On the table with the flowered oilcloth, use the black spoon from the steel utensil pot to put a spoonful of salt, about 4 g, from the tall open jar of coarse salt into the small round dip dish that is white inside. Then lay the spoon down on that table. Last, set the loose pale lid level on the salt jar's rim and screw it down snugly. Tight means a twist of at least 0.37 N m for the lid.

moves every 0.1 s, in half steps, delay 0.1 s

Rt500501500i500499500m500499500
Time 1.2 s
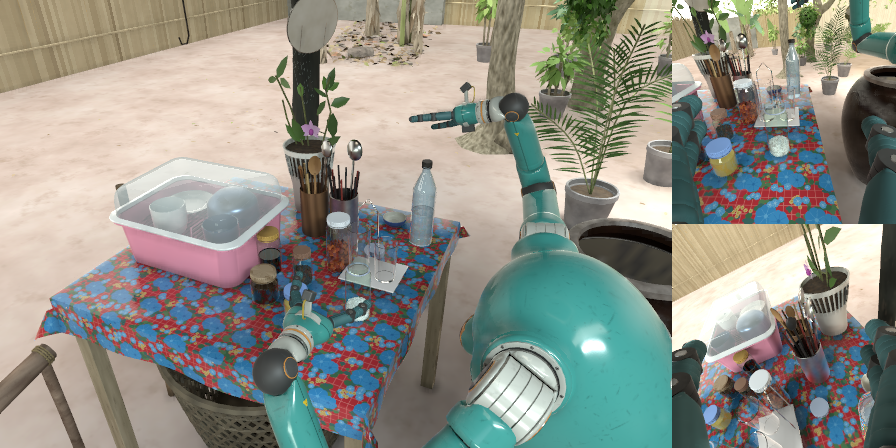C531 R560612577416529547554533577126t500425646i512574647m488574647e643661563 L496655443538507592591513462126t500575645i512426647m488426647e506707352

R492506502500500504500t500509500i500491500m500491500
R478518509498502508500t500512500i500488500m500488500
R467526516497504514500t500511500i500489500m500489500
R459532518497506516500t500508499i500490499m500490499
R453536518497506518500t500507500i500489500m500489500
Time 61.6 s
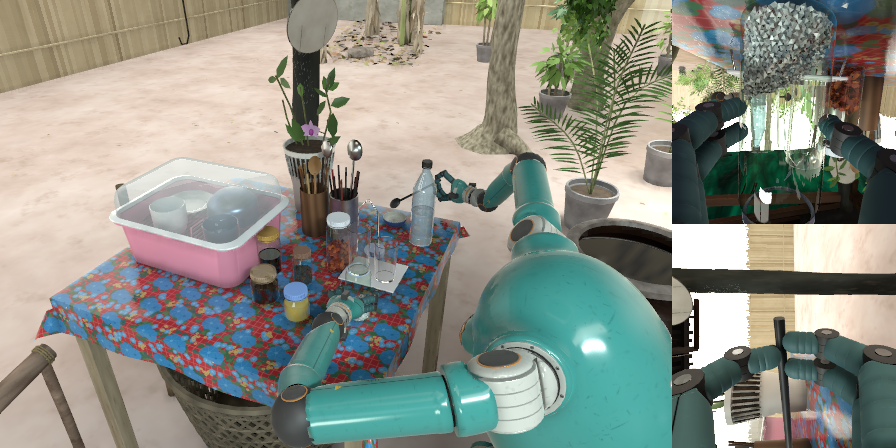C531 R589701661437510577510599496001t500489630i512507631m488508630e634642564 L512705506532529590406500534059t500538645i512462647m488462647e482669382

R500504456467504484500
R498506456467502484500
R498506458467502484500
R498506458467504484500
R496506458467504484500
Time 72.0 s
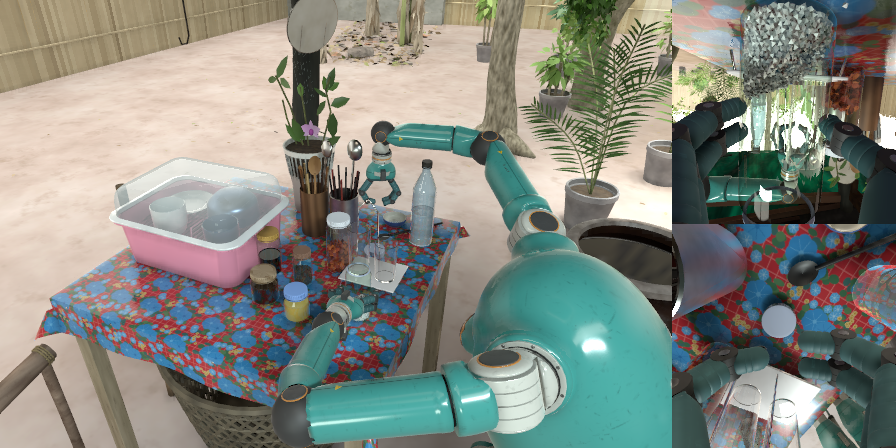C531 R531687590499600501599501511021t500480629i512518631m488518631e601628563 L512705506532529590406500534059t500538645i512462647m488462647e482669382

R485548473500492498500
R489528484500494500500
R496510494
hold
hold
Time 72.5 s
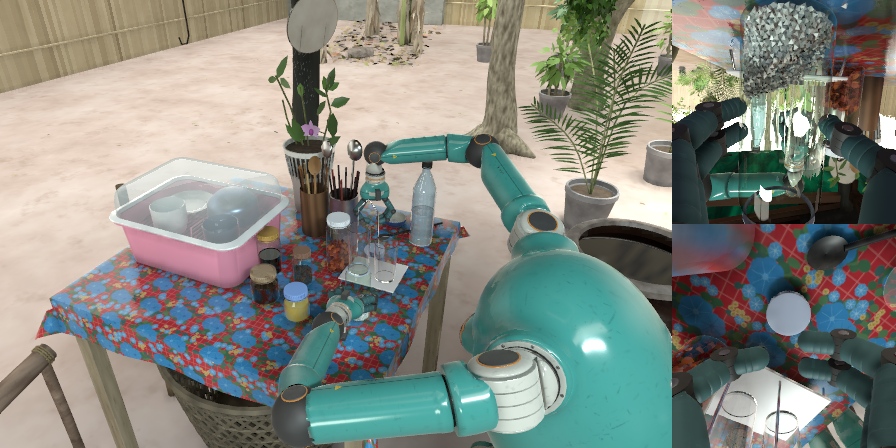C531 R527698584500600501598500519021t500480629i512518631m488518631e599630563 L512705506532529590406500534059t500538645i512462647m488462647e482669382

hold
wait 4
Rt500500501i500501501m500501501
Rt500490510i500510509m500510509
Rt500473517i500530517m500530517
Rt500458516i500546515m500546515
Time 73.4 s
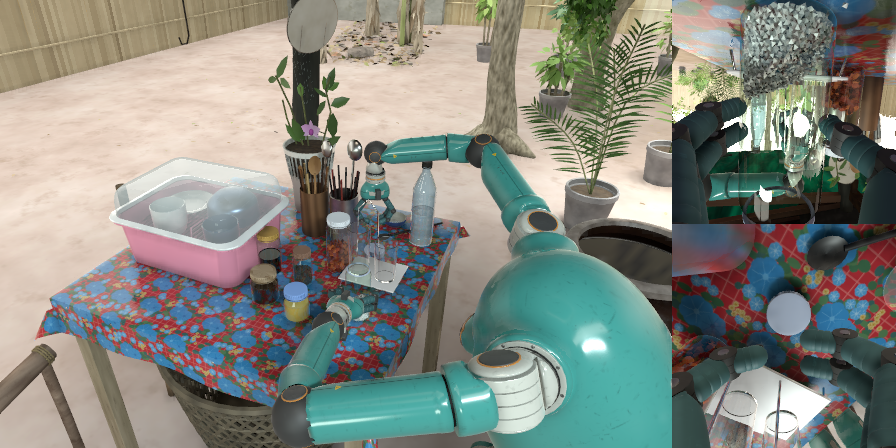C531 R527698584500600501598500519030t500476635i512523636m488523636e599630563 L512705506532529590406500534059t500538645i512462647m488462647e482669382

Rt500455508i500542508m500542508
Rt500470501
Rt500483497i500515498m500515498
hold
Rt500497499i500505499
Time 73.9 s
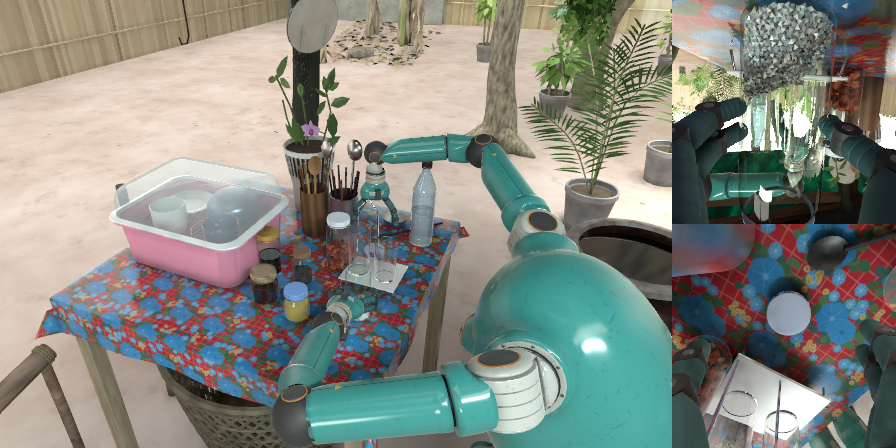C531 R527698584500600501598500519126t500427646i512571647m488571647e599630563 L512705506532529590406500534059t500538645i512462647m488462647e482669382

hold
hold
R500508500t500504500i500496500m500497500
R500514500t500512500i500488500m500489500
R502518500t500512500i500488500m500489500
R502520500t500510500i500489500m500490500
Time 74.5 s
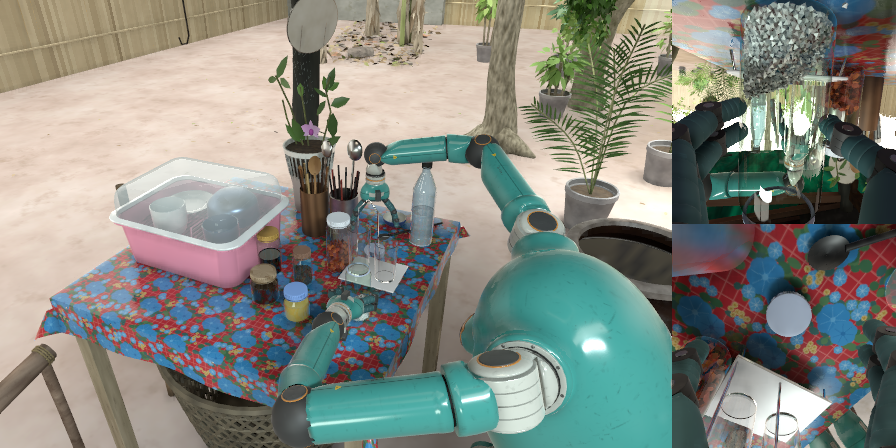C531 R527699584500600501598500519117t500432646i512566647m488567647e599630564 L512705506532529590406500534059t500538645i512462647m488462647e482669382

R502524502t500507500i500489500m500490500
R502526500t500506500i500489500m500490500
R502526500t500505500i500489500m500490500
R500528500t500506500i500489500m500490500
R500528500t500507500i500496500m500491500
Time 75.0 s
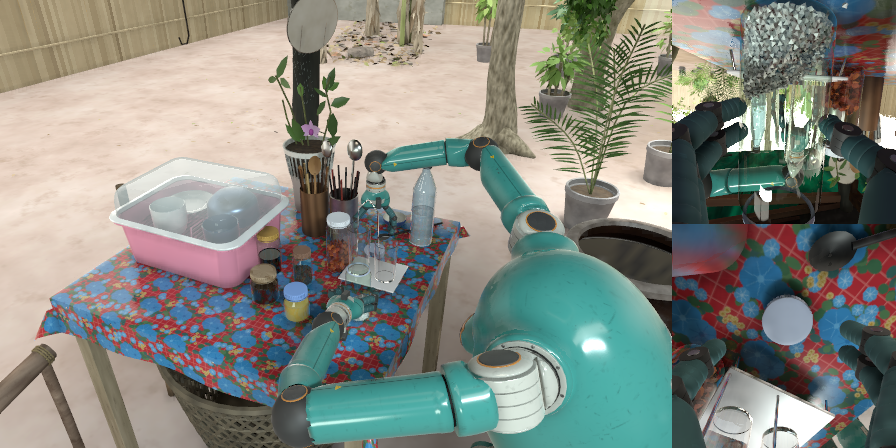C531 R528706584500600501598500519093t500443646i512552647m488553647e598632564 L512705506532529590406500534059t500538645i512462647m488462647e482669382

R502528500t500508500i500496500m500497500
R502528500t500508500i500497500m500496500
R500528500t500499500i500496500
R500526500t500509500i500488499m500489499
R500522500t500502500i500499500m500499500
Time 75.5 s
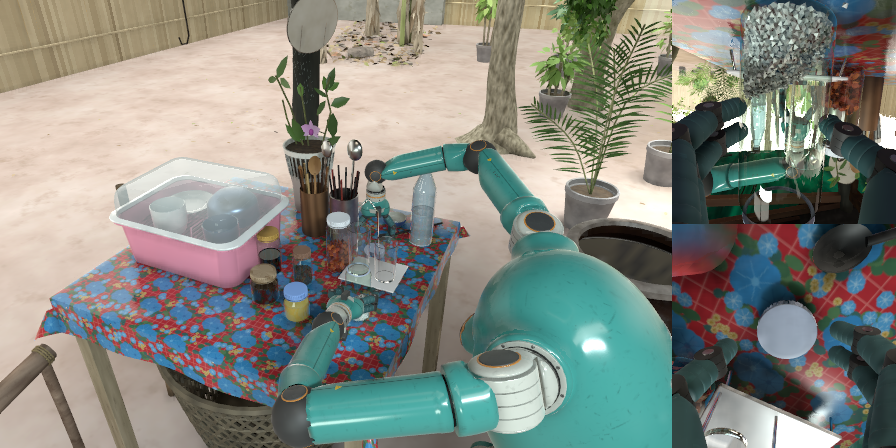C531 R528714584500600500598500519077t500451646i512544647m488545647e597635565 L512705506532529590406500534059t500538645i512462647m488462647e482669382

R500520500t500502500i500499500m500499500
R500518500t500500499i500505500m500504500
R500516500
R500512500
R500508500
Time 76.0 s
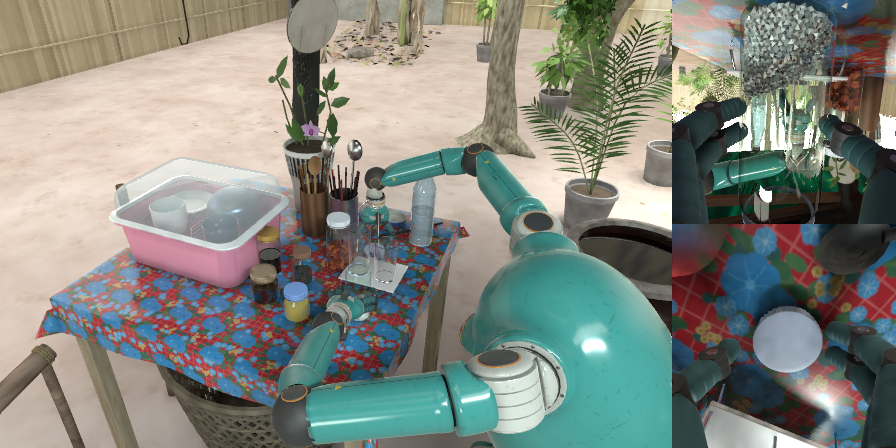C531 R528719584500600500598500519071t500455646i512543647m488543647e597637565 L512705506532529590406500534059t500538645i512462647m488462647e482669382

hold
hold
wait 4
Rt500507500i500493500m500493500
Rt500512500i500488500m500488500
Rt500512500i500488500m500488500
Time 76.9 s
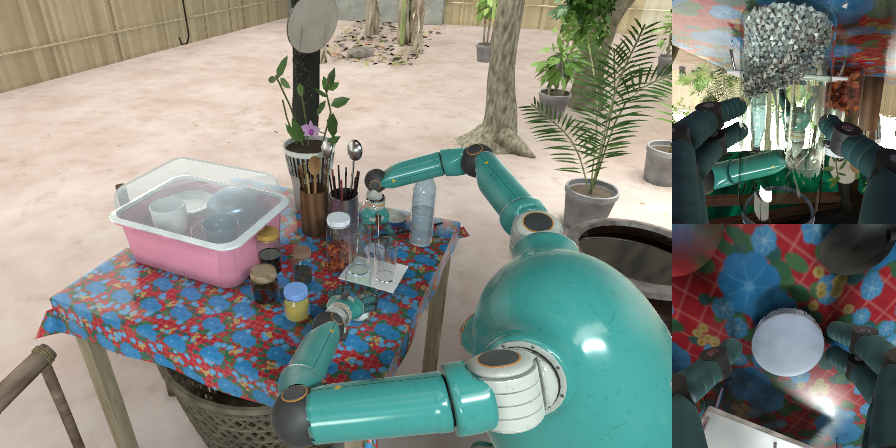C531 R528720584500600500598500519066t500458645i512541646m488541647e596637565 L512705506532529590406500534059t500538645i512462647m488462647e482669382

Rt500512500i500488500m500488500
Rt500503500i500499500m500498500
Rt500515497i500491498m500489498
Rt500527492i500482495m500481495
Rt500532489i500477494m500475493
hold
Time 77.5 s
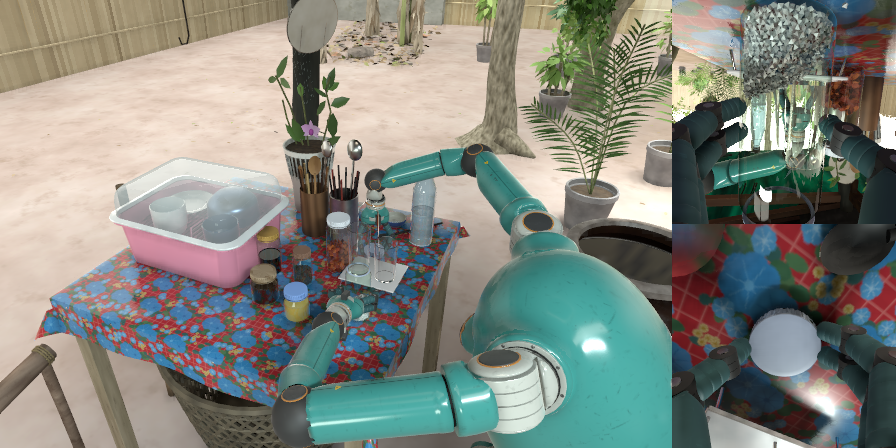C531 R528720584500600500598500519053t500465645i512534646m488535647e596637565 L512705506532529590406500534059t500538645i512462647m488462647e482669382

Rt500531489i500476494m500474493
hold
hold
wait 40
R500472500e502486498
R500444500e510474496
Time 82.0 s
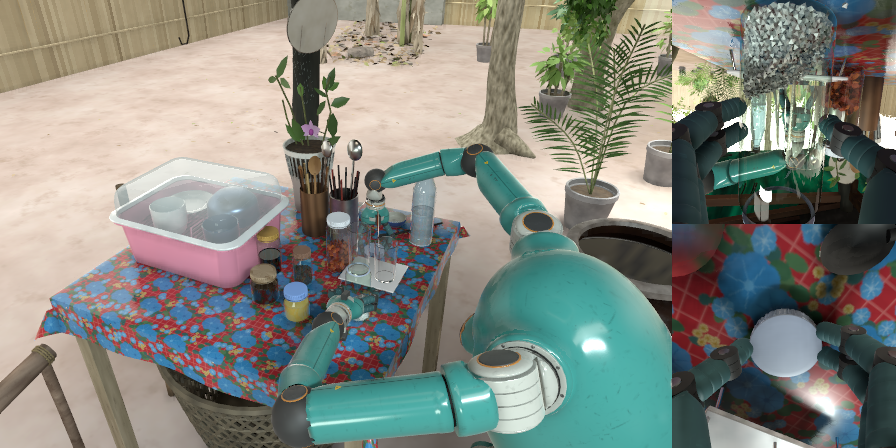C531 R528719584500600500598500519052t500466645i512533646m488535647e596637565 L512705506532529590406500534059t500538645i512462647m488462647e482669382

R502422498500496500500e514470495
R504414498500490500500
R506416498502480502500
R510426496506470502500
R512436493506466504500
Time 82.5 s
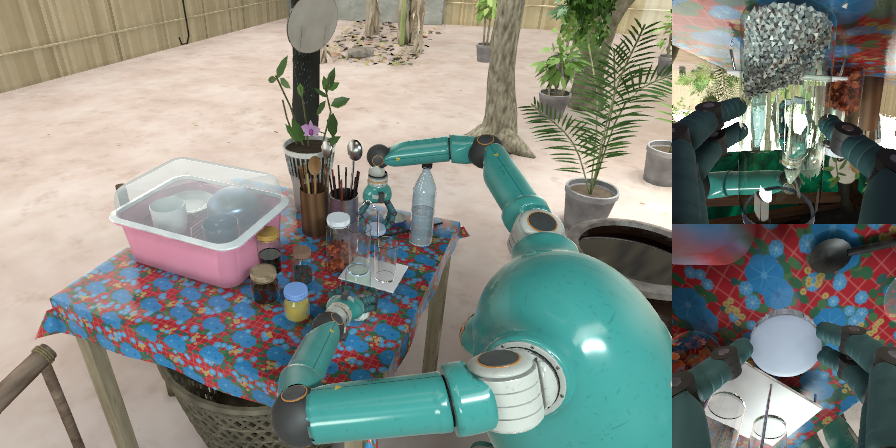C531 R529698584499600502596501529052t500466645i512533646m488535647e601630564 L512705506532529590406500534059t500538645i512462647m488462647e482669382

R512442495506464504500
R510446496504464504500
R510446496504464504500
R510446496506464504500
R512446493506464504500
